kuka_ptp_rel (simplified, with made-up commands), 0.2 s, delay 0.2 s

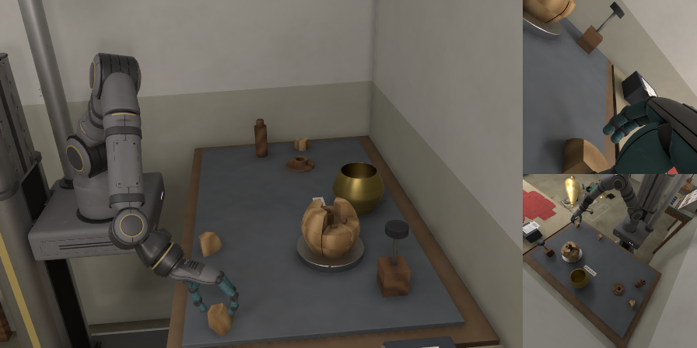R joints 42 32 -30 111 95 47 -122, 341 -387 57, 19 -7 -98, 93 -30 21, 46, tips 12 10 105, 18 69 106, 3 69 106. Torso joints 459. Base. Camera 415 -1100 694, 3 89 -46, 100 -6 -5

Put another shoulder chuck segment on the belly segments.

PTP_REL {A1 0.31, A2 0.96, A3 0.40, A4 -0.06, A5 1.13, A6 0.10, A7 -1.17}
GRIP(36.7)
SET_thumb({thumb_x 0.2, thumb_y 6.5, thumb_z 0.0})
SET_index({index_x 0.0, index_y -5.2, index_z 0.0})
SET_middle({middle_x -0.1, middle_y -5.1, middle_z 0.0})
